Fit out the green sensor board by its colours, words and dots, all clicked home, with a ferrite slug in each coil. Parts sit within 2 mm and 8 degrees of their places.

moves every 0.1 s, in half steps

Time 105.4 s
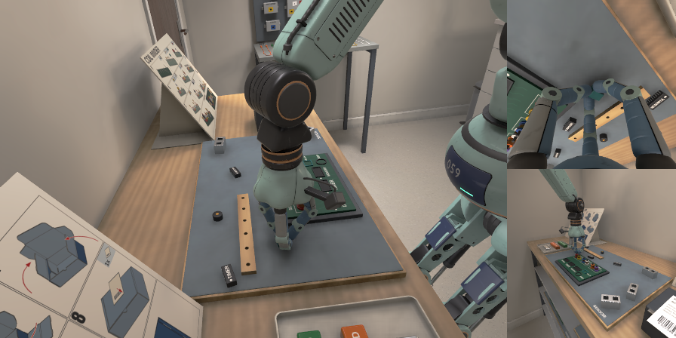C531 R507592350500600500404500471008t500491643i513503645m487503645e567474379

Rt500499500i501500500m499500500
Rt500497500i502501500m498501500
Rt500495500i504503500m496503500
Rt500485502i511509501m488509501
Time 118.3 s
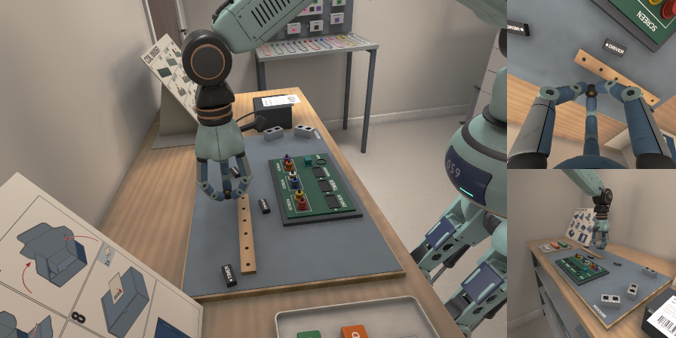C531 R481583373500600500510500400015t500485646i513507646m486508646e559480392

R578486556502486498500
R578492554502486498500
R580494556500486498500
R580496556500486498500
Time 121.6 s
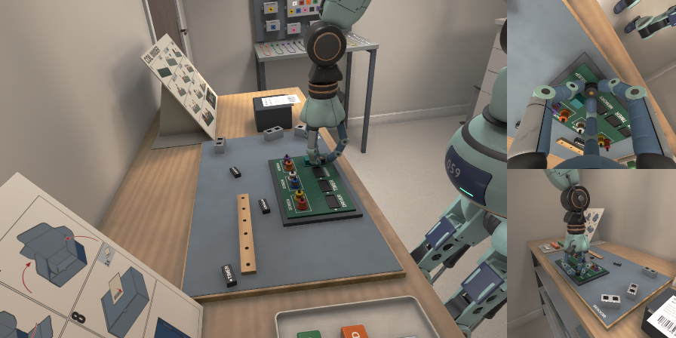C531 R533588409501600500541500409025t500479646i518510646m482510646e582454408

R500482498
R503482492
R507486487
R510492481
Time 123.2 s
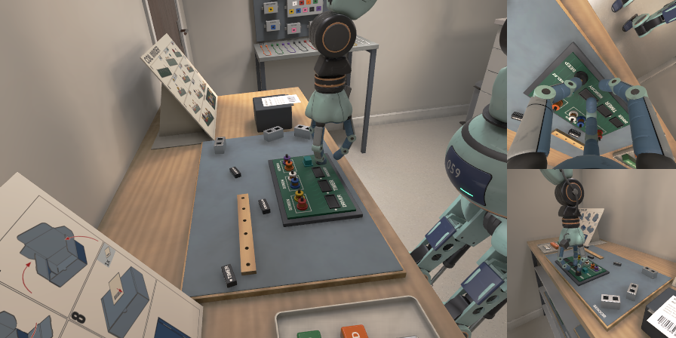C531 R535584404500600500541500409030t500474650i519510647m481511647e586451405

R500494500t500503498
Rt500504497
Rt500503498
R498498500t500496499i504503500m495503500
R488492501500508500500t500489500i510506500m490506500
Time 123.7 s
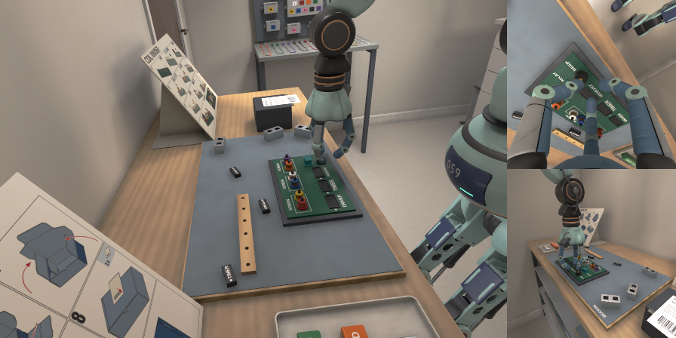C531 R535583404500600499541499409029t500477647i520511647m481511647e586451406

R470488502500520500500
R440490503500536500500
R413494503500548500500
R397498504500556500500
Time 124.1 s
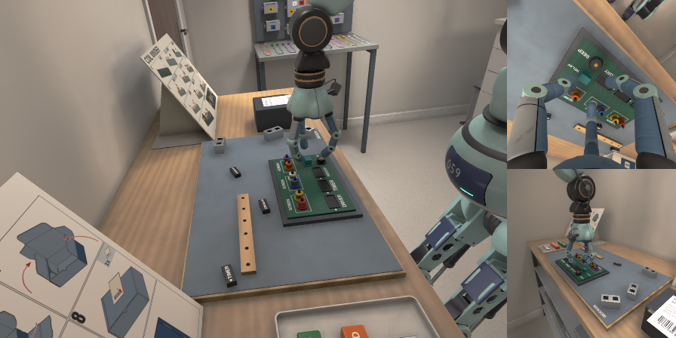C531 R523581404501600499517499401050t500467647i528516647m472516647e581454406

R389498505500558500500
R391500506500558500500
R391502504502560502500
R395504504502558502500
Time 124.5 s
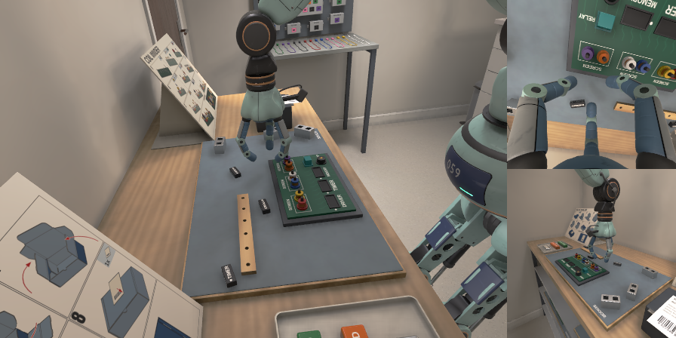C531 R498581406501600500472500404050t500467647i529516647m471517647e567467406

R405506505500552502500
R432514503500540502500
R460516501500526502500
R482510501500512502500
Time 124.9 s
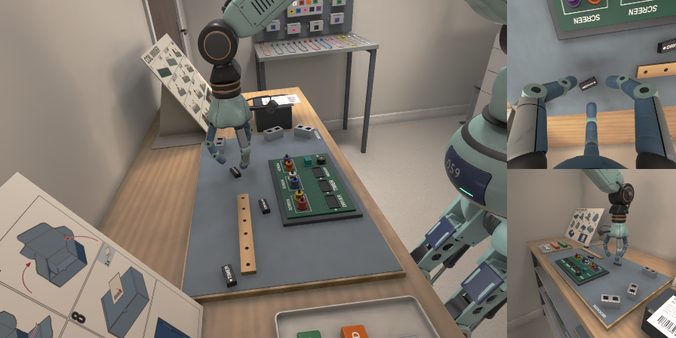C531 R483583406501600500444501417050t500467647i529516647m471517647e558479407

hold
hold
hold
R500518500t500512500i489494500m511494500
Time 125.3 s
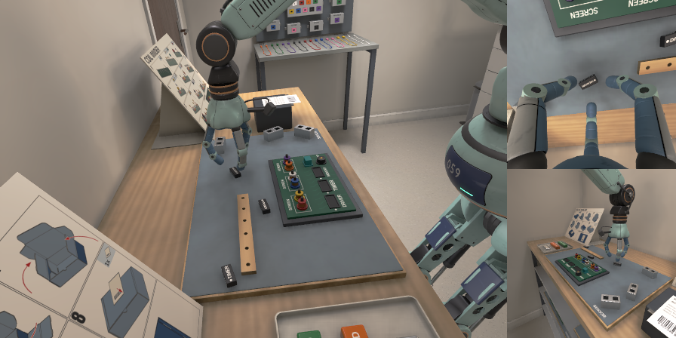C531 R482584407501600500443500418050t500467647i529516647m471517647e558479407

R500534500500498500500
R498538500t500513500i489494500m511494500
R498532500t500513500i488493500m511493500
R500520500t500503499i495497498m504497498
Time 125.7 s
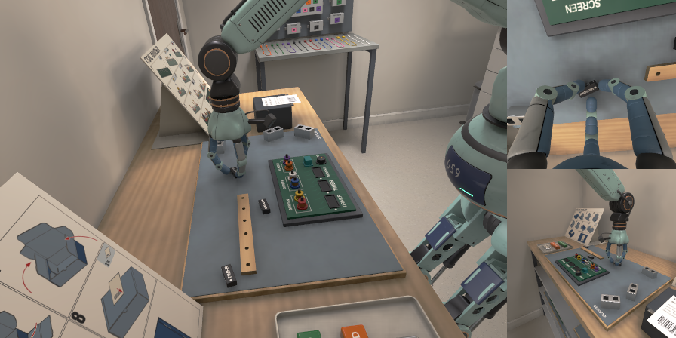C531 R482591407501600500444500417022t500482647i517510647m483510647e556483407

R502510500t500508496i489493494m511493494
R502506500t500512493i484491490m516491490
Rt500515493i483490490m518490490
Ri483491490m518490490
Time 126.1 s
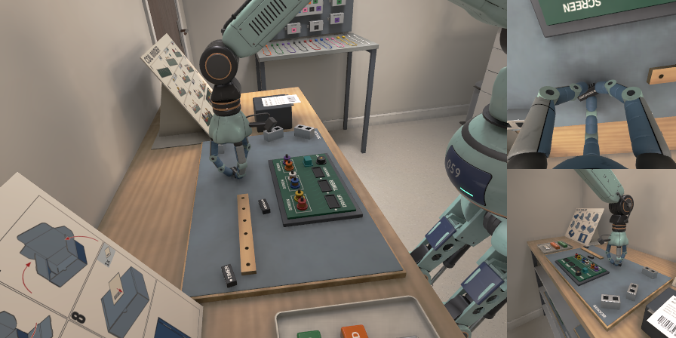C531 R482592407501600500444500417015t500485645i513507645m486508645e555483407

hold
R498500502
R500488500m517489490
R504470498
R522454496500502500500
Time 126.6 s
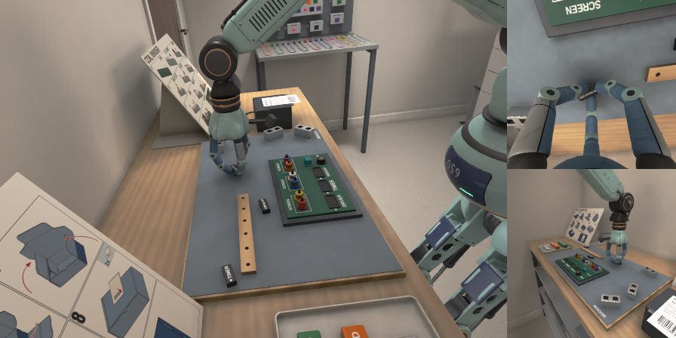C531 R482589407501600500444500417014t500485646i513507645m486508646e556481407

R545446489500506500500
R568458483500512500500
R586474481500518500500
R594488479500520498500
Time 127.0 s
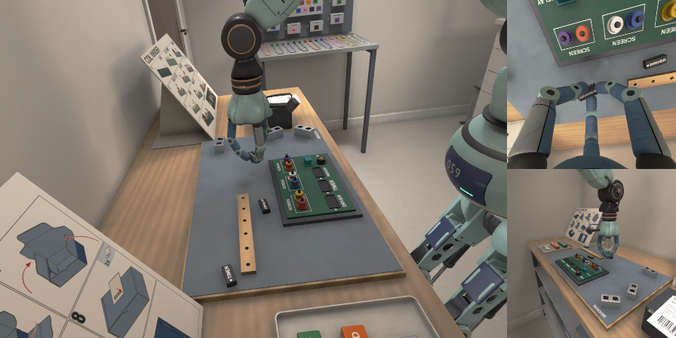C531 R496581403500600500437500423014t500485646i513507645m486508646e567467405

R594494479500520498500
R594498477498522498500
R592502479498522498500
R588508481500520500500
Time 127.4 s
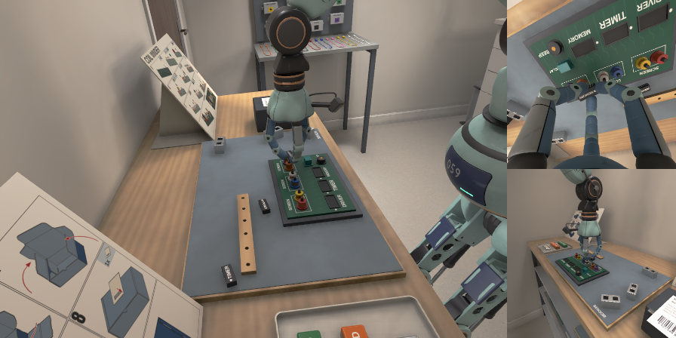C531 R515580399500600500426500433014t500485646i513507645m486508646e579456403

R580514482500518500500
R553520488500514498500
R523524494500508498500
R506518496500504498500
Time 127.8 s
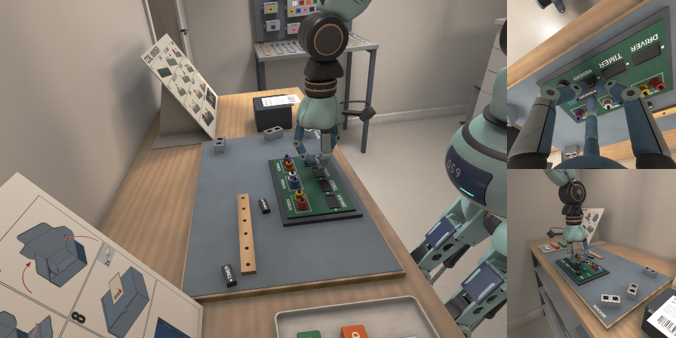C531 R529583396500600500419500442014t500485646i513507645m486508646e583453402

Ri484490491m517488490
hold
R500500502
hold
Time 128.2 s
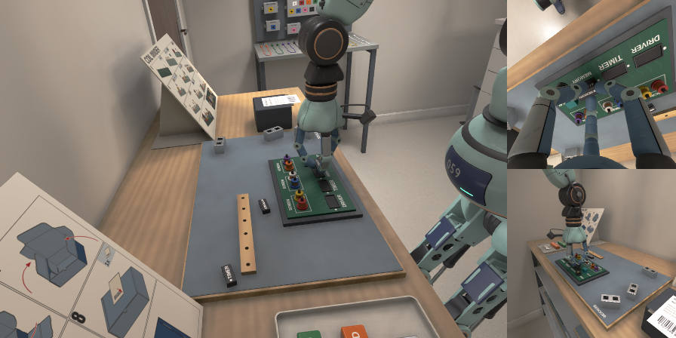C531 R529585396501600500418500443014t500485646i513507646m486507646e582454402

hold
R500510500500502500500
R500518500
R500518500
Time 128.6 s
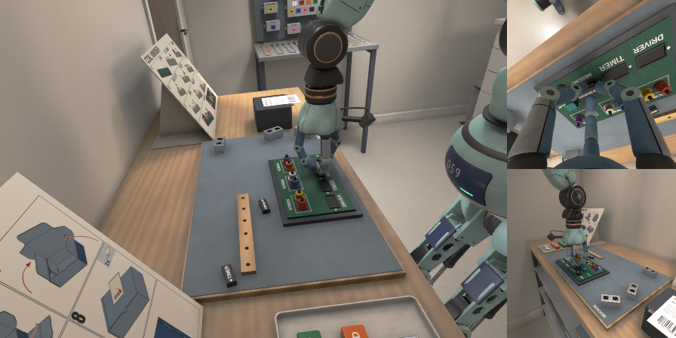C531 R529587396501600500417501444014t500485646i513507646m486507646e581455402

R500512500
R500506500
hold
hold
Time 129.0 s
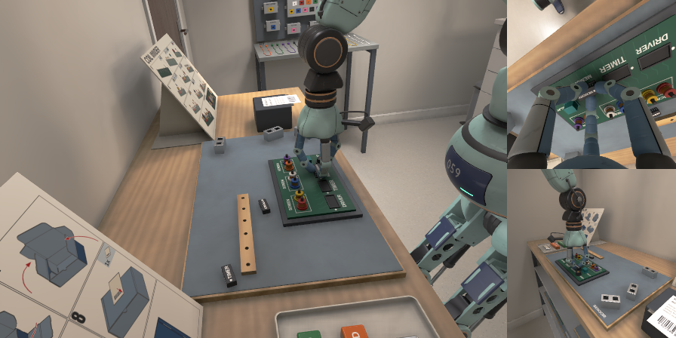C531 R529588396500600500417500444014t500485646i513507646m486507646e580455402

R500500500
Rt500515492i485491491
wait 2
Rt500509496i491495495m511493494
Rt500501499i498499499m502499499
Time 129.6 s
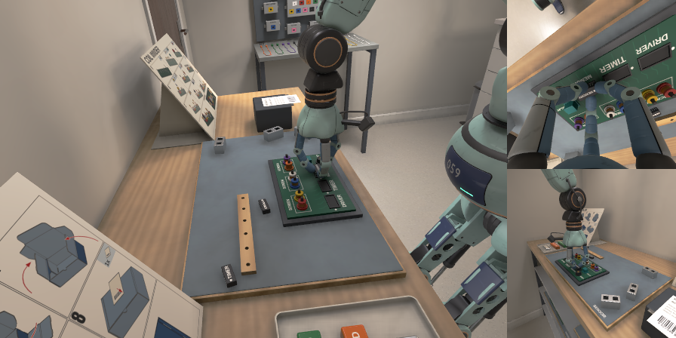C531 R529588396500600500417500444014t500485646i513507646m486507646e580455402

Rt500498500i501501500m499501500
Rt500496500i503502500m497502500
Rm497501500
hold
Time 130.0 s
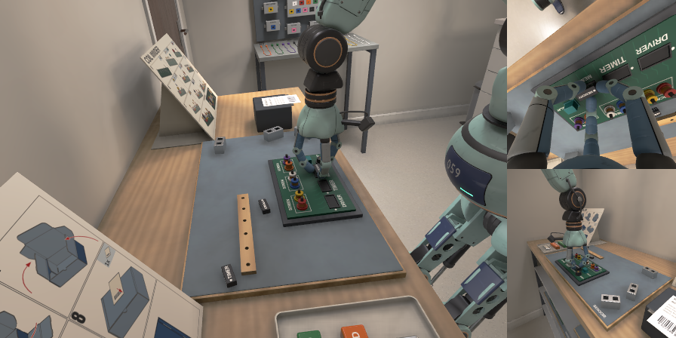C531 R529588396501600500417500444022t500481646i516509646m483509646e580455402

Rt500499500i502501500m499501500
Rt500499500i502501500m499501500
R500498500t500499500
R500492500i502501501
R498486500t500499501
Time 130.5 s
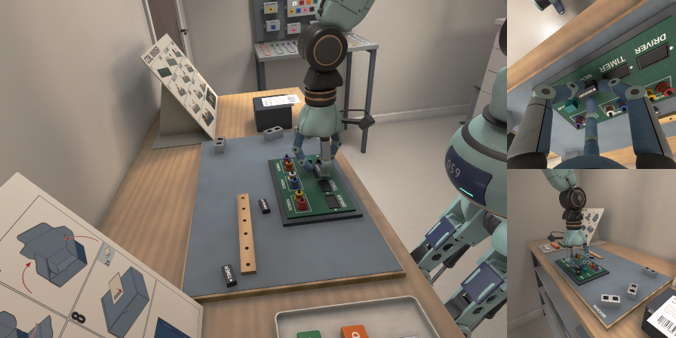C531 R529587396501600500417500444025t500479646i518510646m482510646e581455402

R492484499
R486488499
R480496496m500501500
R478506496
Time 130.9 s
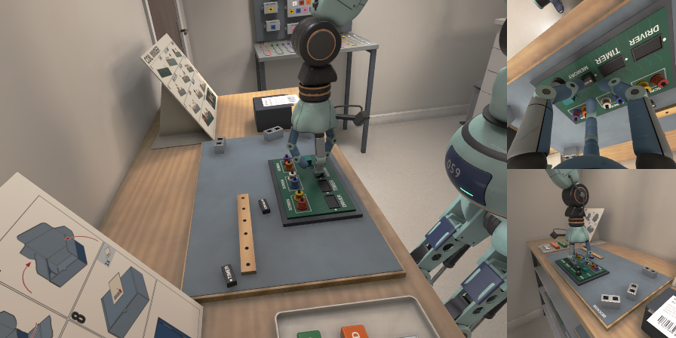C531 R526585395501600500417500444026t500479647i519510647m482510646e581455402

R488516499
R498522500
R500532500
R498536500
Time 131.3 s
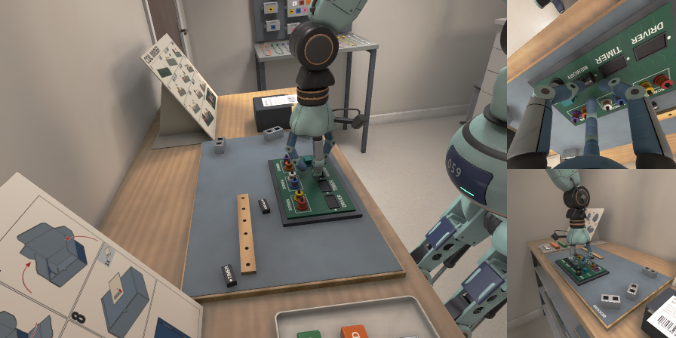C531 R526586396501600501417501444025t500481645i519510647m482511646e579456401

R496536498t500497502
R494528498t500495504
R492512497t500494505
R492496495
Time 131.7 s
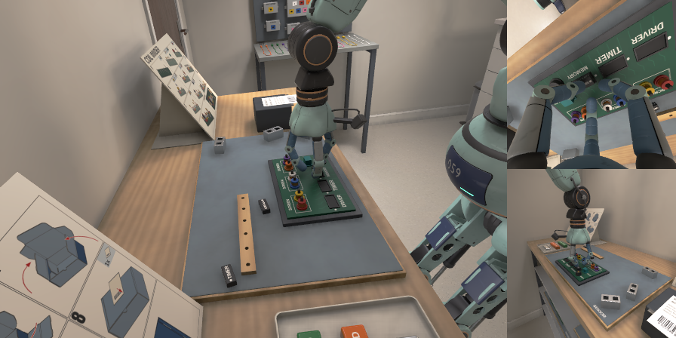C531 R526587396502600501417502444025t500481645i519510647m482511646e579457401

R494486498t500494504
R498482500t500496503
Rt500501500
R500496500t500503498
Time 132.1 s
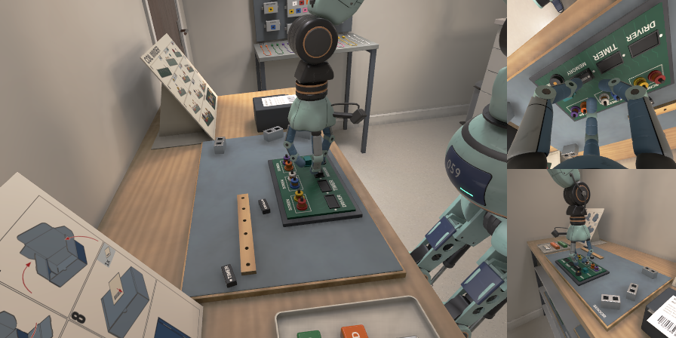C531 R525584395501600500417501444028t500476649i519510647m482511646e581455402

hold
hold
R495490492500496500500t500492500i508505500m492504501
R486482479500492500500t500479500i518511500m482510500
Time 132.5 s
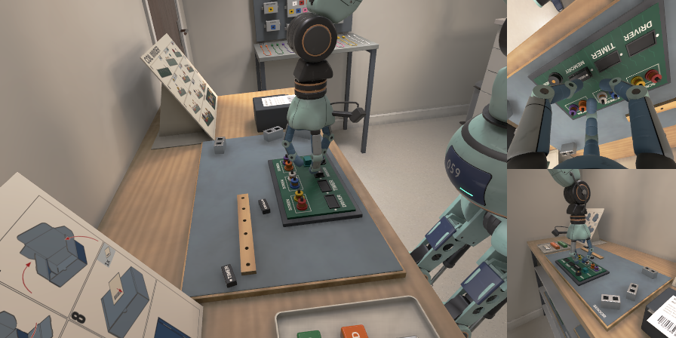C531 R524582394500600500419500442035t500474647i522512647m478513647e581455401

R471484458500484500500t500479500i519511500m481511500
R457490438500478500500
R448494426500474500500m493504500
R444496419498474500500
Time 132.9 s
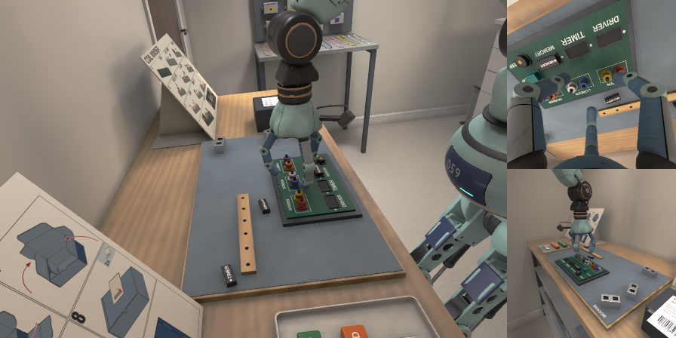C531 R514580380501600500430501429072t500456647i538522647m462522647e577458396

R444498417498474500500
R444498419500472500500
R442498417500472502500
R444500419498474502500
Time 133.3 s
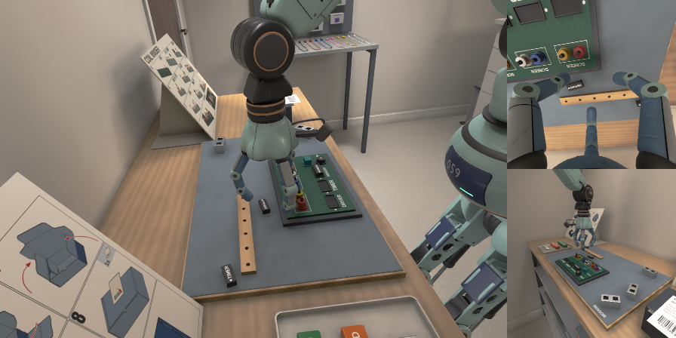C531 R503580364501600500444501417073t500456647i539522647m462522647e570467388

R444502419498474502500
R442502417500472502500
R444504417500472500500
R446504420498474500500
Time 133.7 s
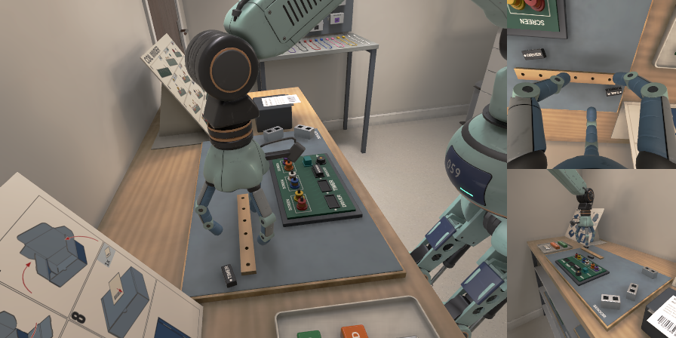C531 R490580346501600500462501407073t500456647i539522647m462522647e562482378

R448506426498476502500
R451510432498478502500
R466516451500482502500
R480518472500488502500
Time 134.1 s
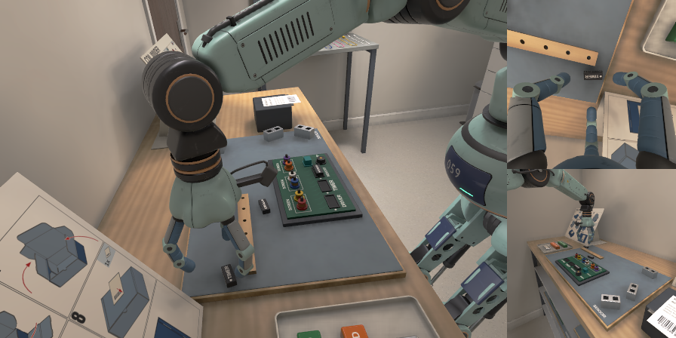C531 R480583332501600500478501402073t500456647i539522647m462522647e556501370

R491510489498494502500
hold
hold
hold
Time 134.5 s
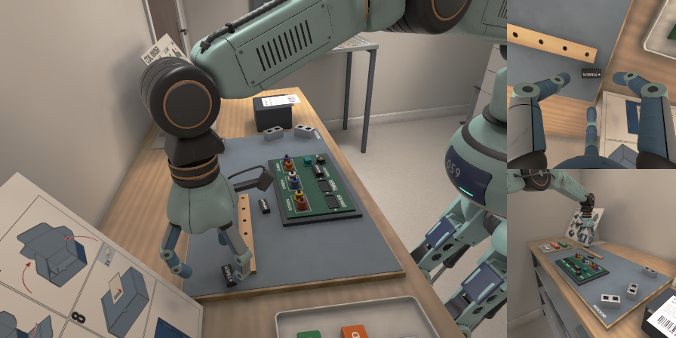C531 R479584331501600500481500402073t500456647i539522647m462522647e555504369

R498518500500498500500t500506500i495497500m505497500
R498534500t500512500i489494500m510494500
R500538502500498500500t500512500m510494500
R500530500t500513500i489494500m511494500
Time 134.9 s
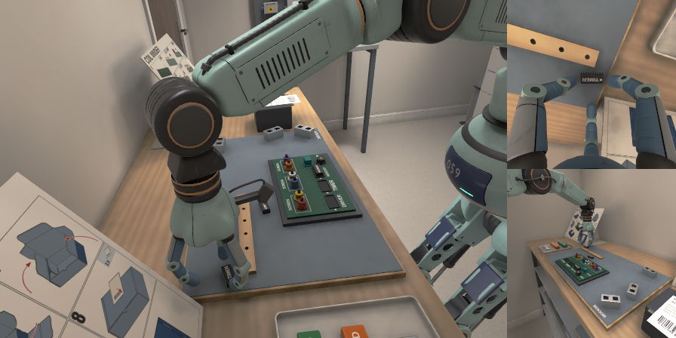C531 R479590331501600500482500402051t500467647i529517647m470517647e554507369

R500522500t500505500m508495500
R500510500t500504498i494497498m505497498
R500504500t500508497i490494496m510494496
Rt500513496i487491494m513493494
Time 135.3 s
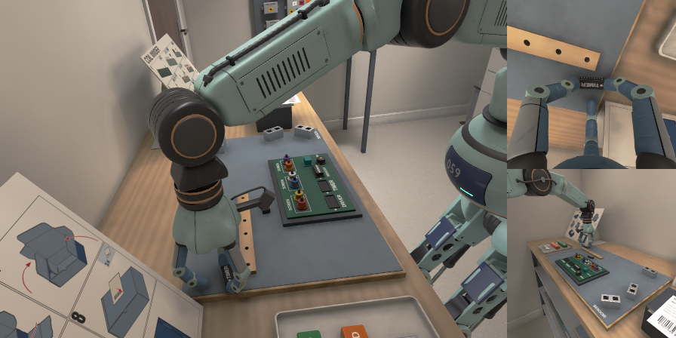C531 R479593331501600500482500402035t500473646i523515646m480512644e554508369

hold
Ri489489496
R498500500i490487495m502498500
R494500504i491486495
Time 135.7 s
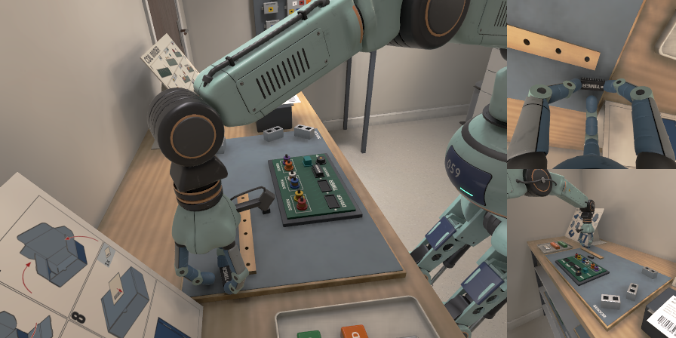C531 R479593331501600500482500402028t500475646i521517646m488507641e554509369

R485500507
R471500510
R465500511
R473502510e492602499
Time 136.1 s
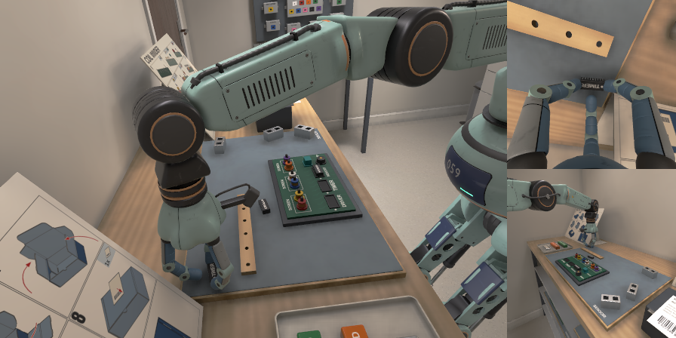C531 R473592333501600500482500402028t500475646i521516646m488506642e552521369

R489502507500498502500i492486495e496588500
Re500556498
hold
Ri489490495
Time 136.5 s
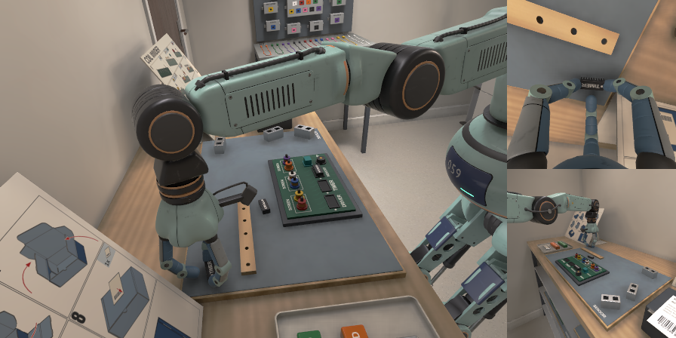C531 R472592334500600499483499401028t500474646i522516646m488506642e551534369

hold
hold
hold
R500488500
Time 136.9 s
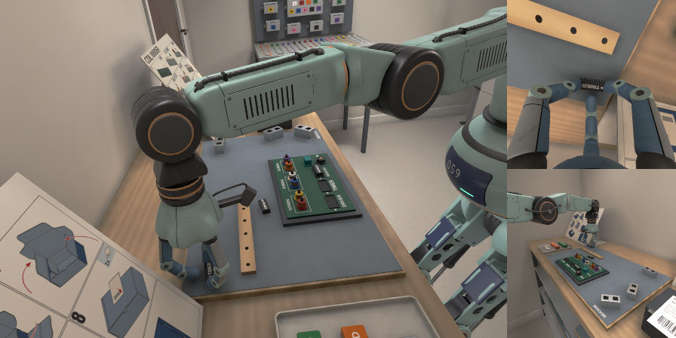C531 R472592334500600500483500401027t500475646i519517646m488506642e551534369

R500474500i492487495e496450500
R502456500e498440500
R504442502502500500500e500456500
R504436502e498484498
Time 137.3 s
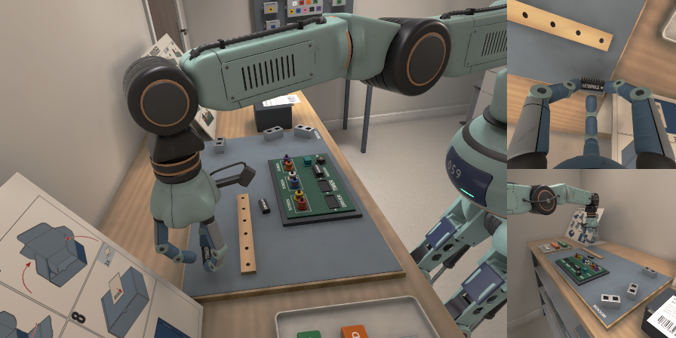C531 R473584334500600500483500401027t500475646i520517646m488506642e552525369

R500452500e500508498
Re500516500
R502498500
Re502502502
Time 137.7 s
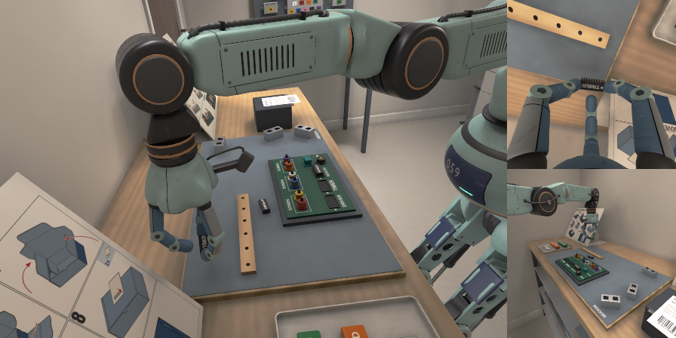C531 R473578334500600500483500401027t500475646i520517646m488506642e551526369

Rt500510496i493486495
hold
B501502500
B503504500
